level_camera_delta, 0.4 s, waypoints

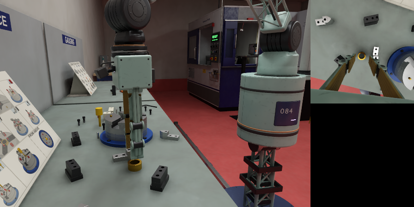R -62 237 539, 1 100 2, -31 -2 95, 57. Camera 307, 0 22 98, 100 1 0

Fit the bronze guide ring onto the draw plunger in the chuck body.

R500534498497500501500
